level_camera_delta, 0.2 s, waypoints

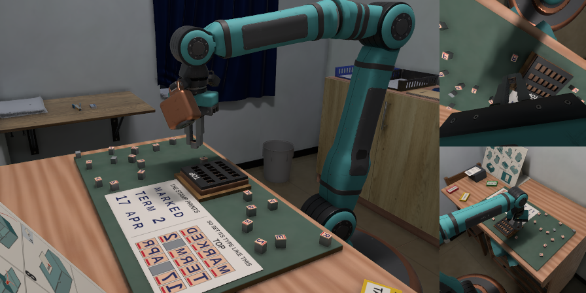R -63 316 865, 0 100 0, 93 0 -36, 15. Camera 404, 0 36 93, 100 0 0

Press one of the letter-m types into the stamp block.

R502502463499434500485
